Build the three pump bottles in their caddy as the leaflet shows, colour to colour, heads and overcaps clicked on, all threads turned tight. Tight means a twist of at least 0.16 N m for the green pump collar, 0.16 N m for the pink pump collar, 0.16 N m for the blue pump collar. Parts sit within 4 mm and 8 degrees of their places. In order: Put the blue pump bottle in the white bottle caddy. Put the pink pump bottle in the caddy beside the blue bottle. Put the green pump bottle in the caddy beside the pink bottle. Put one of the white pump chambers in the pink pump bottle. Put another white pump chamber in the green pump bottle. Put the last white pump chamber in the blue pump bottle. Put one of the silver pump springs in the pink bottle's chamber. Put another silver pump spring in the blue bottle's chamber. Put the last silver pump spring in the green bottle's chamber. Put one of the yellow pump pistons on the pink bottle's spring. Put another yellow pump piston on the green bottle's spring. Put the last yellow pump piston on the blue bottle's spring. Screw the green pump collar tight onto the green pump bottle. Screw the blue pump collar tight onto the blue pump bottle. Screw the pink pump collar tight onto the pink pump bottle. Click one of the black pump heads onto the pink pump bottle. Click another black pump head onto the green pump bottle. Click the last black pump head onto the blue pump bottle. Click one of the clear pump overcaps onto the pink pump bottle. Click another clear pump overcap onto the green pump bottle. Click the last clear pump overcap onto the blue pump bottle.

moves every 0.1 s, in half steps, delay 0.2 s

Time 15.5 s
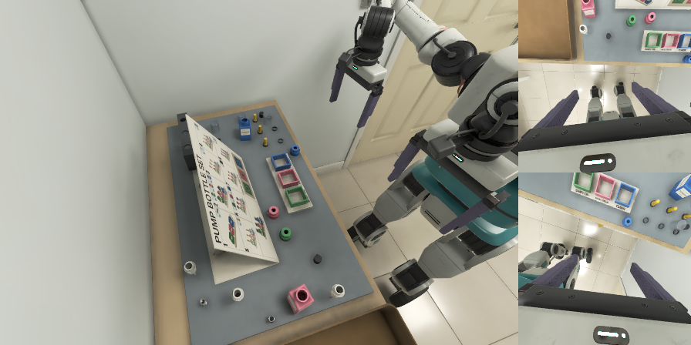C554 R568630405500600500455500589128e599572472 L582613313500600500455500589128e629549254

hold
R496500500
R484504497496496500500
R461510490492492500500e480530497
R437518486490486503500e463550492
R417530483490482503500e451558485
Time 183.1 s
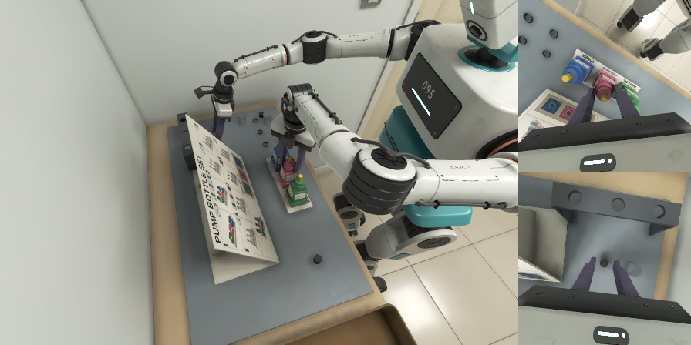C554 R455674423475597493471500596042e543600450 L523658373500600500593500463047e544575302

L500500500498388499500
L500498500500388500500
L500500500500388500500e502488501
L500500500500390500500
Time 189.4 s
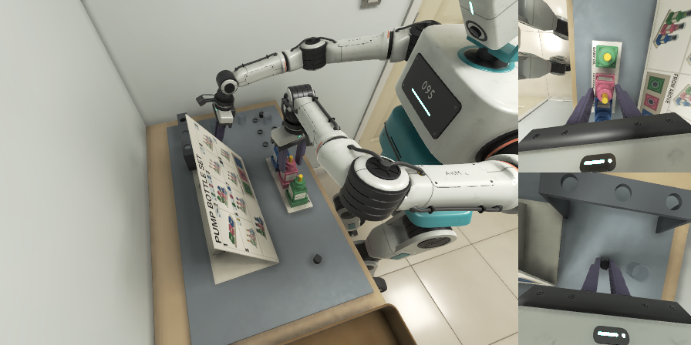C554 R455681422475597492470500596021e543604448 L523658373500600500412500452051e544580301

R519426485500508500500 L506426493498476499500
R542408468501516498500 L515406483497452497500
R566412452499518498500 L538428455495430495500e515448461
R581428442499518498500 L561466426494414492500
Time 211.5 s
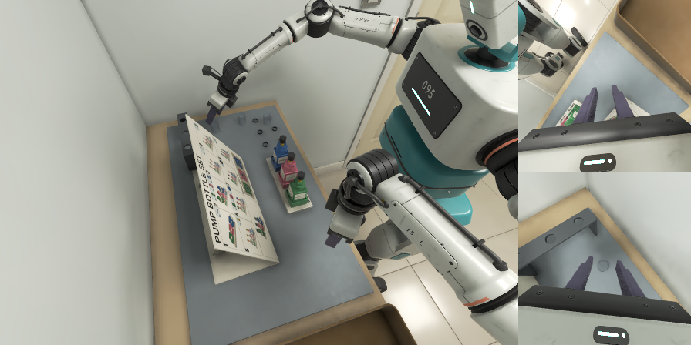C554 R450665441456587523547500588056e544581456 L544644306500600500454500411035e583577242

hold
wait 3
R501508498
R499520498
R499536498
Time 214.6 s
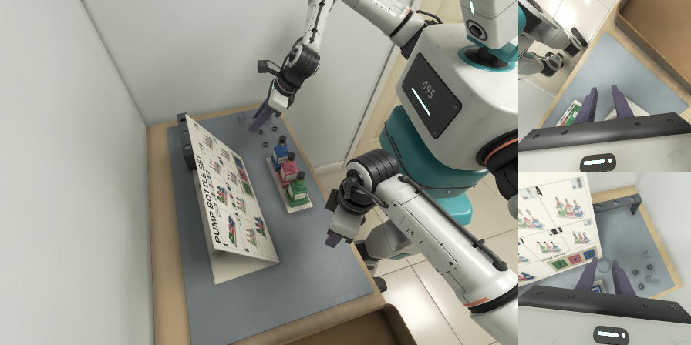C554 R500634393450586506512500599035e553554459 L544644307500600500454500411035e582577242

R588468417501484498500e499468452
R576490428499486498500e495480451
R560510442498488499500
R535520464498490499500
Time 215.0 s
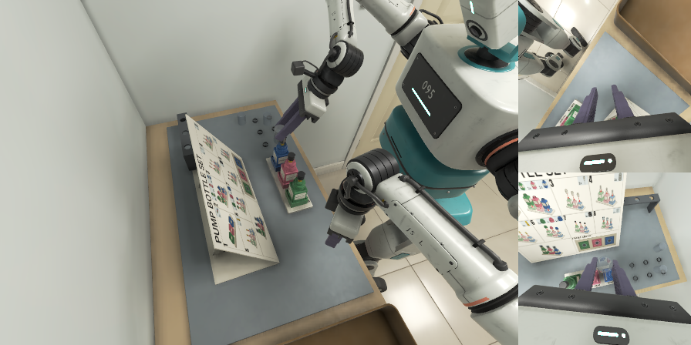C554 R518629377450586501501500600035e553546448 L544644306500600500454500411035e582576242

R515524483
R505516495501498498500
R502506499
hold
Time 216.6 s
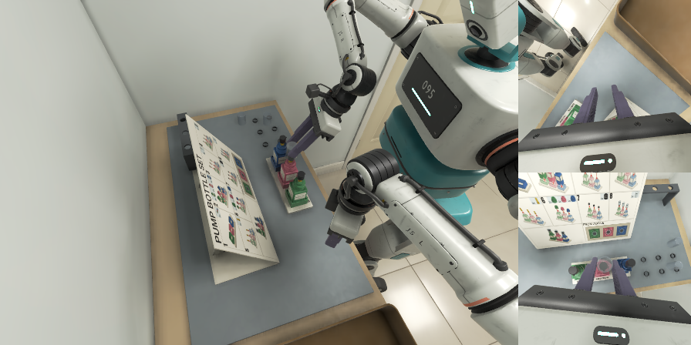C554 R522641373450587499497500600035e549551442 L544644306500600500454500411035e583576242

R500532500
R500530500
R500526500
R502524501
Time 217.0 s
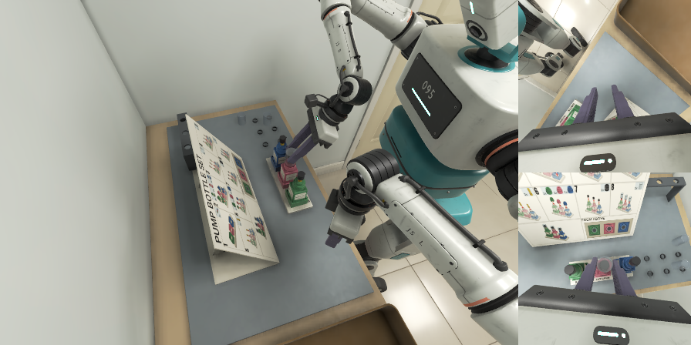C554 R522647373449586499497500600035e547554440 L544644307500600500454500411035e583577242

hold
R499522502
hold
hold
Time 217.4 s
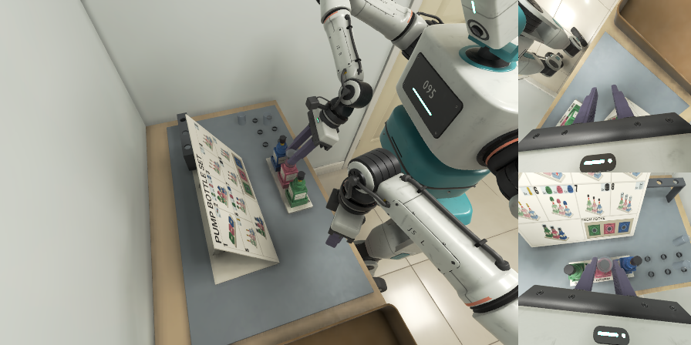C554 R522647373449586499497500600035e547554440 L544644307500600500454500411035e583577242

R499514502
R499506502499500496514
R499504502
hold
R502504501501500498500
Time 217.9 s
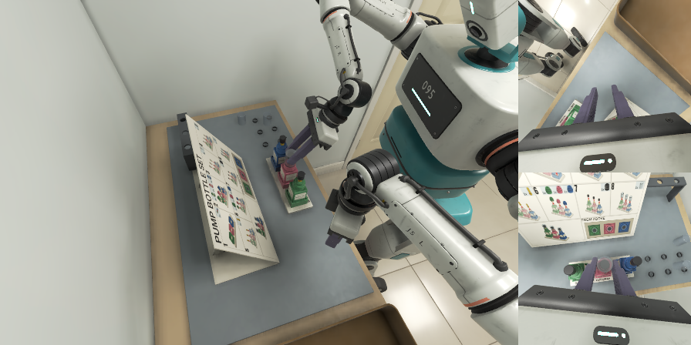C554 R521647373449586498497500600035e547554440 L544644306500600500454500411035e583577242

R500496500
R500480500
R499456502500498500507
R500426508501498496500e527460530
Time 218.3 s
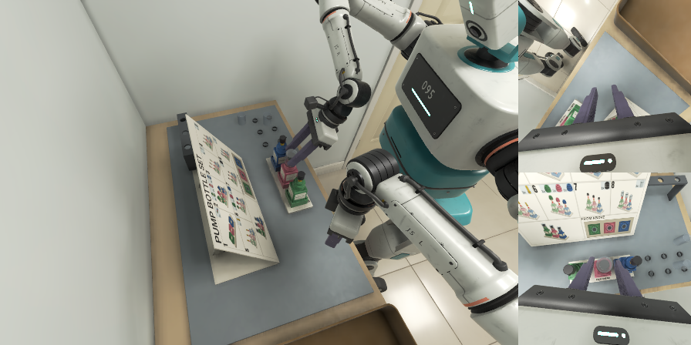C554 R522646373450587499497500600049e547554441 L544644306500600500454500411035e583577242

R498408520500496492500e536456550
R492434556499494487500e536482585
R487478592501492484500e536514608
R480518609502492484500e534536609
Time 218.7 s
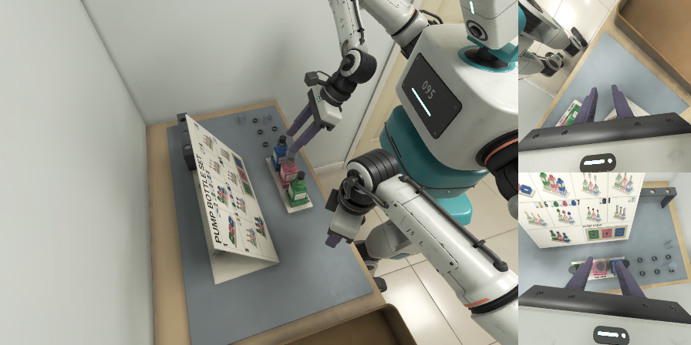C554 R521630379455589497494500600056e554547453 L544644306500600500454500411035e583576242

R474540607502492484500e533546597
R467546603502492484500
R457544600502492484500
R447540599504492485500
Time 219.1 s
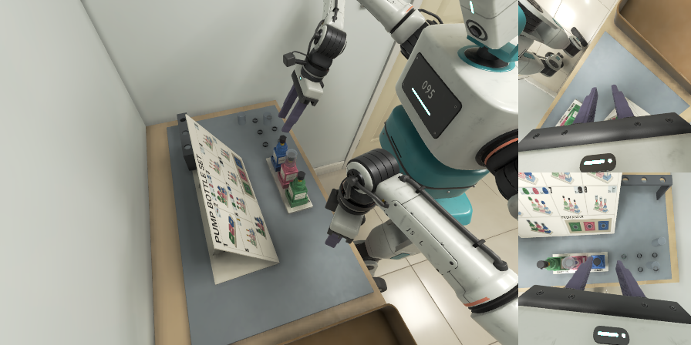C554 R515636402467594495487501599056e561556475 L544644306500600500454500411035e583577242

R442538596504492485500
R437534592504492485500e504526516
R433532589504492485500e492520500
R432534587504492487500e482522491
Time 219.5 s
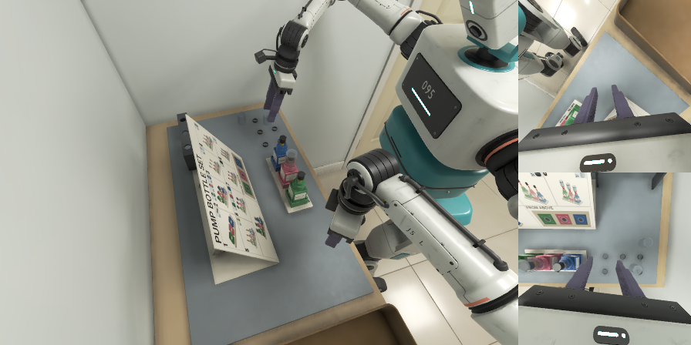C554 R503645424479598495481501598056e565565483 L544644307500600500454500411035e583577242

R430538586506492487500
R430544584506492487500
R437552576506492487500
R450560559505492489500
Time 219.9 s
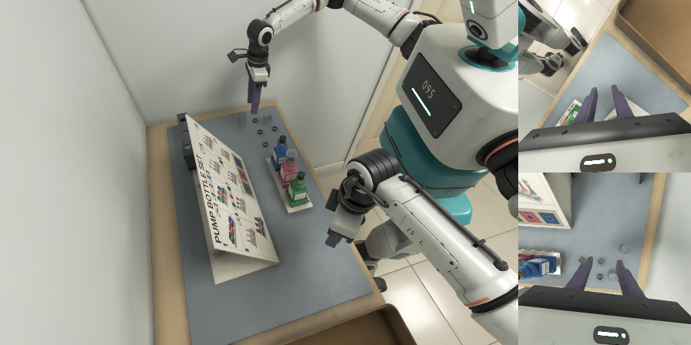C554 R488653443491600497476501597056e559571479 L544644307500600500454500411035e583576242

R466560540505494491500
R481546522504496495500
R492530508503498497500
R498514501
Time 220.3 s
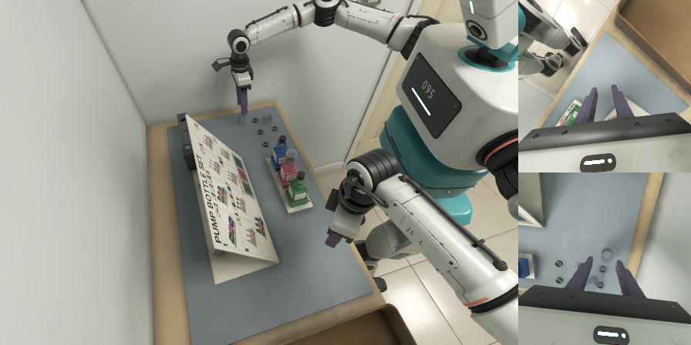C554 R480665452500600499471501596056e551581471 L544644307500600500454500411035e583576242

hold
hold
hold
hold
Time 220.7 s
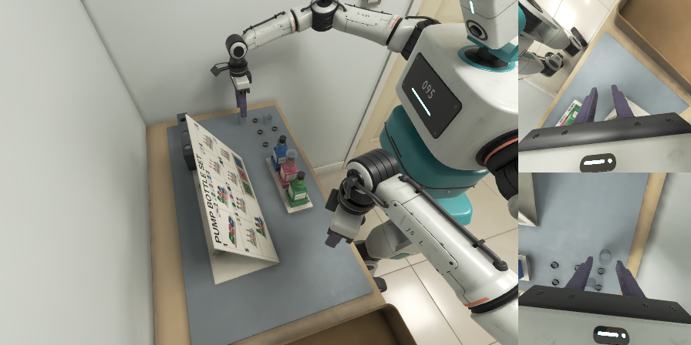C554 R480667453500600500471500596056e551582470 L544644307500600500454500411035e583576242

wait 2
R496510501
R493520502
R496534501500498500500
R498544499e496516491
R500538500
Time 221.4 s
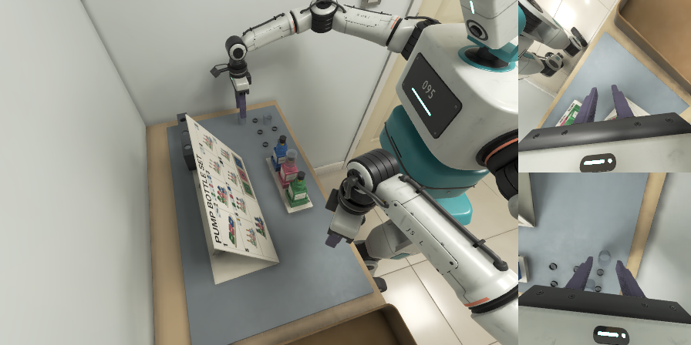C554 R479671453500600500471500596056e550584468 L544644306500600500454500411035e583576242

R500524500500500500472
hold
hold
R500500500
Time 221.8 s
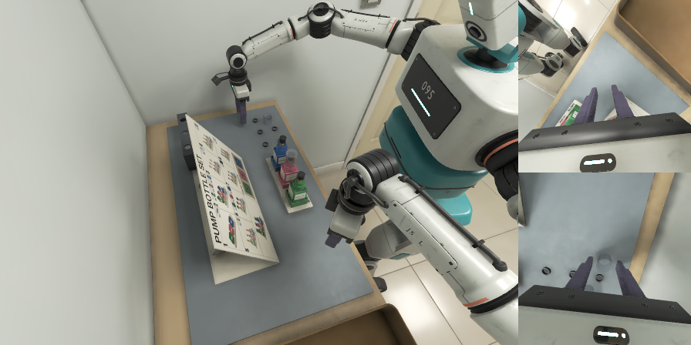C554 R479677453500600500470500596056e549587467 L544644306500600500454500411035e583577242

hold
hold
R500498500
R500480500
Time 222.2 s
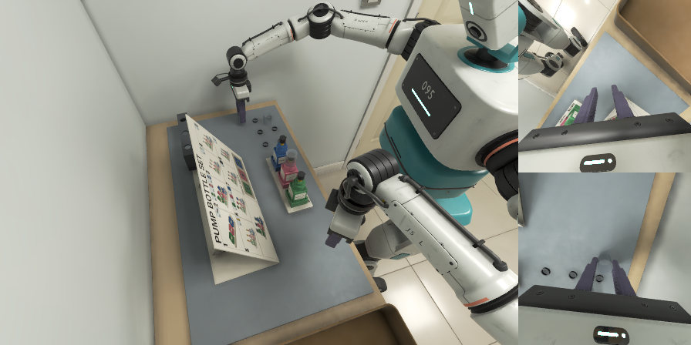C554 R479677453500600500470500596035e549587467 L544644306500600500454500411035e583577242

R500458494
R500442463
R502434426
R505438402e488458470
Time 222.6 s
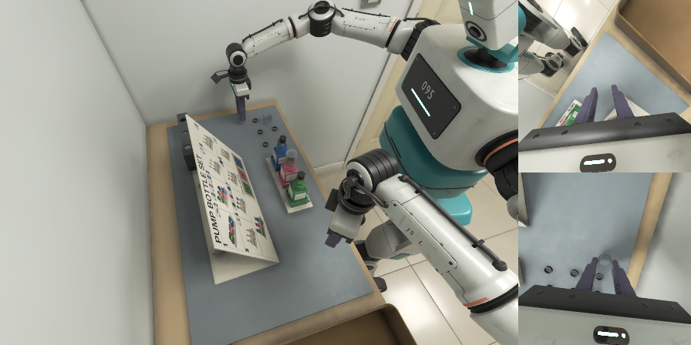C554 R479669450500600500471500596035e549583468 L544644307500600500454500411035e583577242

R506448391e483462458
R504454389e484474454
R507456388e482476447
R513458389e484474446
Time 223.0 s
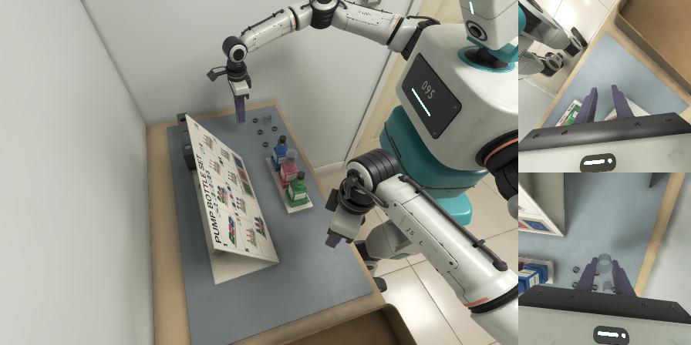C554 R480657427500600500471500596035e546575459 L544644307500600500454500411035e582576242

R519456389e488474447
R529456392e493474452
R538456396e495474457
R549456402e502468463
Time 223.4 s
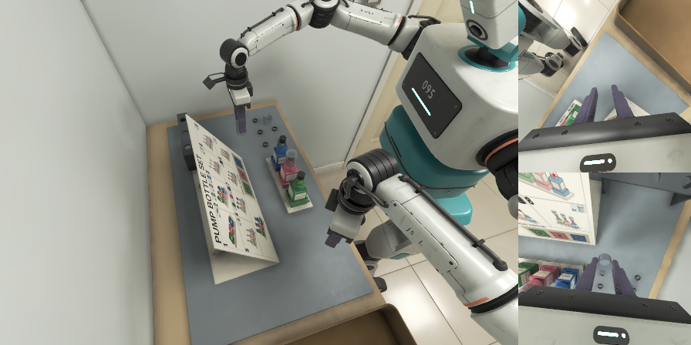C554 R484647402500600500471500596035e543569448 L544644306500600500454500411035e582576242

R558456404e504464464
R569456411
R575456417
R582458423
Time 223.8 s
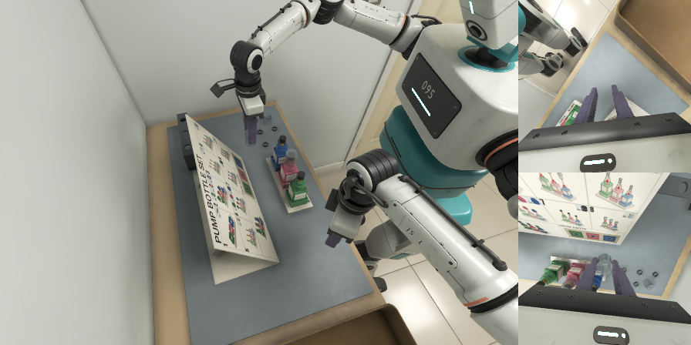C554 R497637382499600500471499596035e544561439 L544644306500600500454500411035e582576242

R587462427e512462472
R589470427e514464466
R589482429e510474463
R575504440e505488466
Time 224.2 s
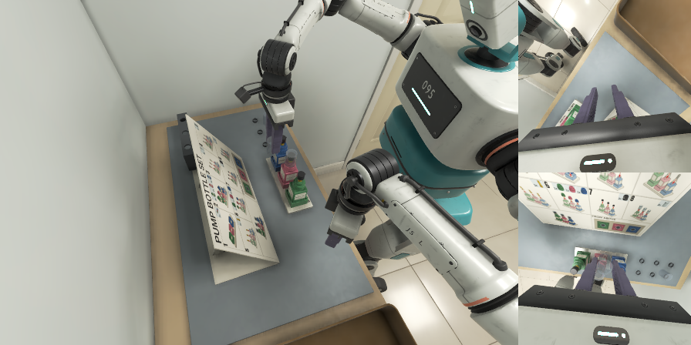C554 R516629365499600500471499596035e546553433 L544644307500600500454500411035e582576242

R556524456e500498471
R532530474
R512526489
R502516499
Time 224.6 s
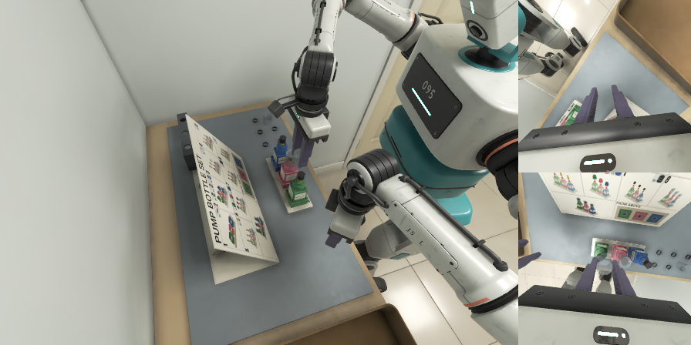C554 R528632355500600500471499596035e547552426 L544644306500600500454500411035e582576242

hold
hold
hold
hold
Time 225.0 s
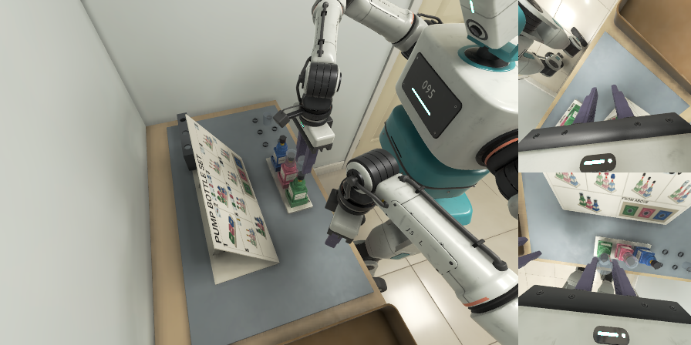C554 R529634355500600500470500596035e546553426 L544644307500600500454500411035e583576242

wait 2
R499502498
R499508498
R501520498
R500528500
R500532500
R500532500
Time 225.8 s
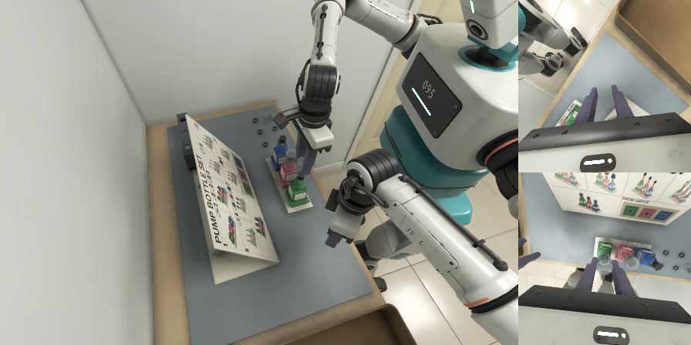C554 R529637354500600500471500596035e546555426 L544644306500600500454500411035e583576242

R500532500
R500534500
R500534500e497510495
R502532501
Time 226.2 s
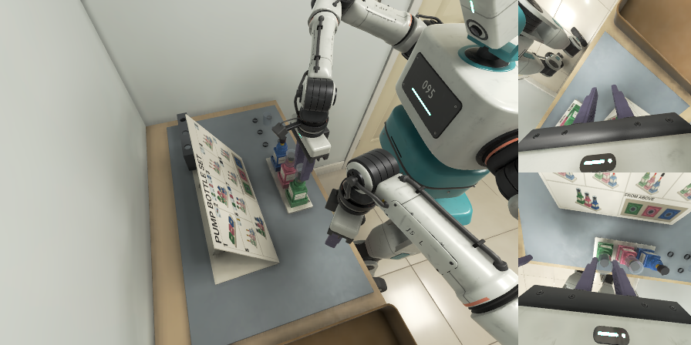C554 R528645354500600500470500596035e544559425 L544644307500600500454500411035e583576242

R500524500
R500522500
R500524500
hold
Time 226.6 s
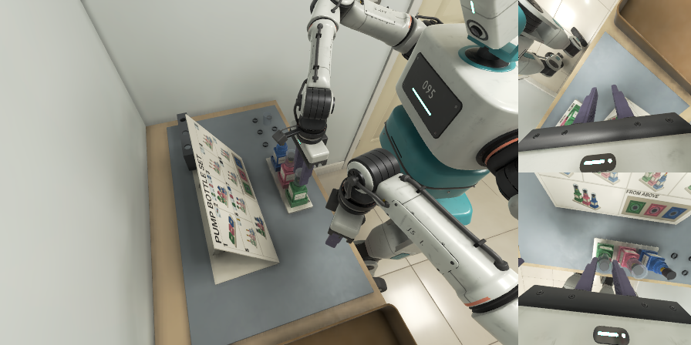C554 R529648354499600500471500596035e544559425 L544644307500600500454500411035e583576242

hold
R500526500
R500530500
R500532500
R500532500501500498504
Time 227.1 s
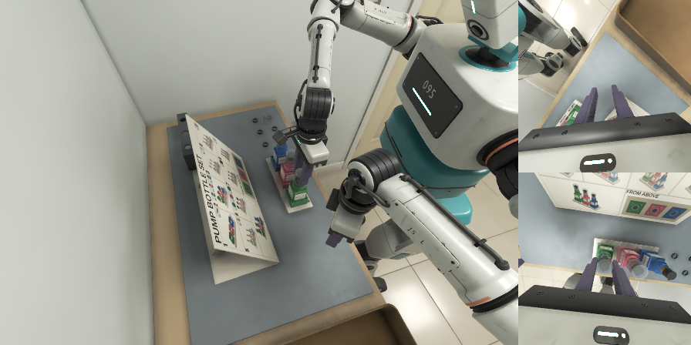C554 R529649354499600500471500596035e544560424 L544644307500600500454500411035e583577242

R500530500
hold
hold
hold
hold
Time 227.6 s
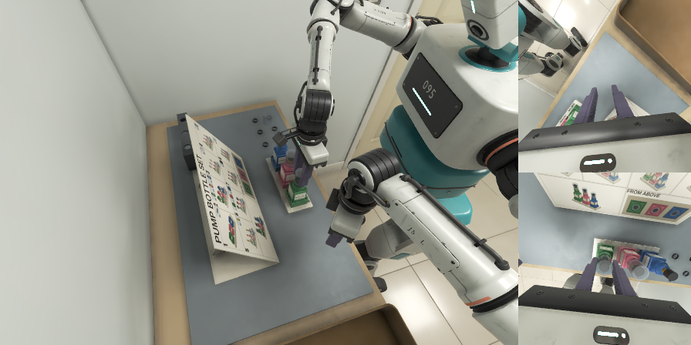C554 R529650354499600500471500596035e544560424 L544644307500600500454500411035e583577242

R500510500
R500498500501500498514
R500496500
R502496501
R502496501
R500494500
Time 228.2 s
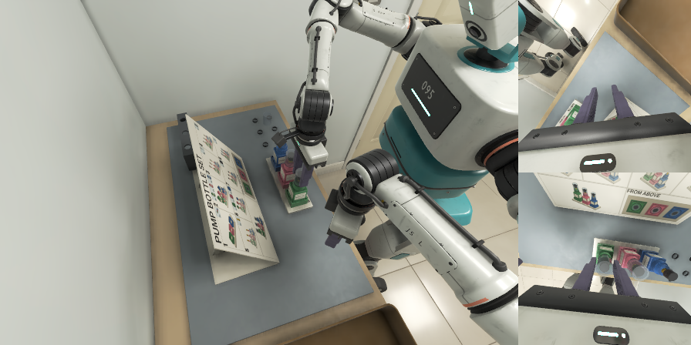C554 R529649354500600500470500596049e544560425 L544644306500600500454500411035e583577242

R498480499
R498458501500498500507
R493428509499482502500e514466518
R482412520497462503500e516462532
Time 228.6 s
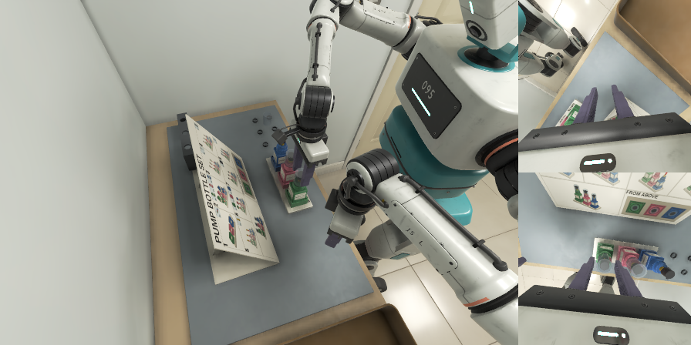C554 R528642355500600500468500595056e545558425 L544644306500600500454500411035e583577242

R459434549496446505500
R438470574496434505500
R428502586496428505500
R426522585496428505500
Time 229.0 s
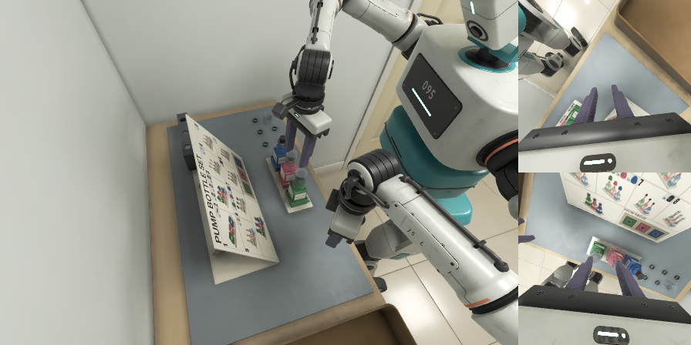C554 R520630364497600497436501577056e546555437 L544644306500600500454500411035e583577242

R432532587495426505500e501542571
R438538588495426505500e506542568
R447540593495428505500e510544567
R458540596493428502500e515542565
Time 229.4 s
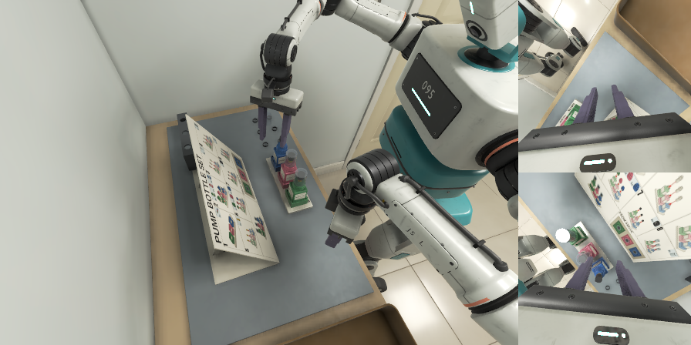C554 R504638386498599490403500526056e546565453 L544644307500600500454500411035e583577242

R471540602493426502500
R483540605494426500500
R495540607494428498500
R507540608494428498500
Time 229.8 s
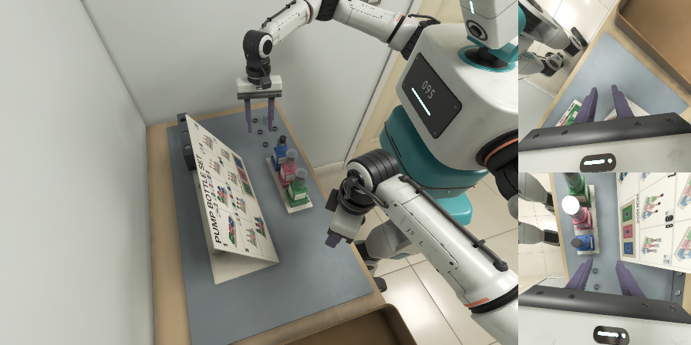C554 R498645406504599485402500478056e550574467 L544644307500600500454500411035e583577242

R517538609494426498500e529524546
R525538609494426498500e528520541
R528540608495428496500e526520534
R529542604497430495500e518518524
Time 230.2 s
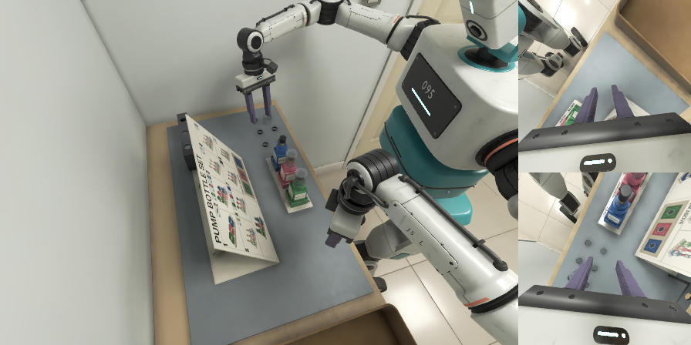C554 R502655433516598485433499426056e556581478 L544644306500600500454500411035e583576242

R525542588499436496500
R518540569499448496500
R510532544499464496500
R506524523501478498500
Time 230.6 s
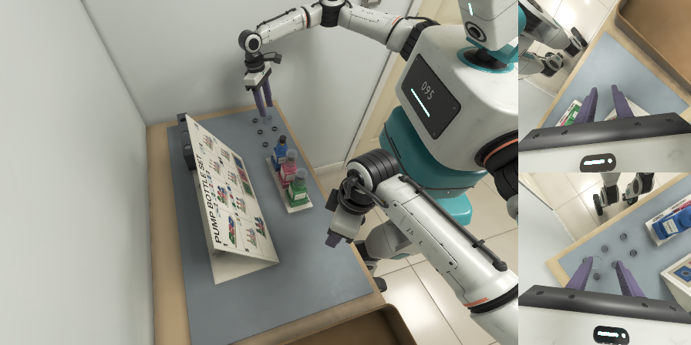C554 R507663449524597492468500405056e560585482 L544644306500600500454500411035e583577242

R502512509
hold
R500500500500500500500
hold
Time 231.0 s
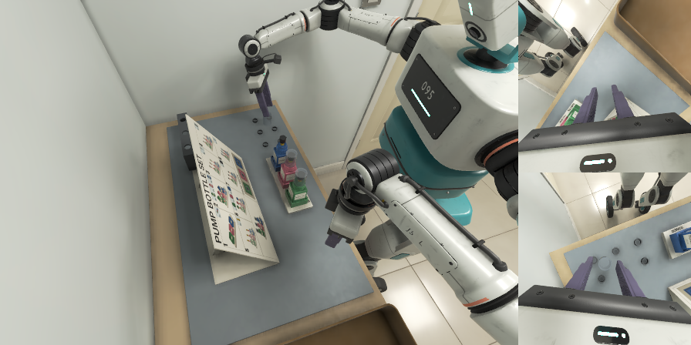C554 R507666452525597494477500403056e559587482 L544644307500600500454500411035e583577242

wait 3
R495506496
R491516493
R493534494
R498546499499498502500
R502540501
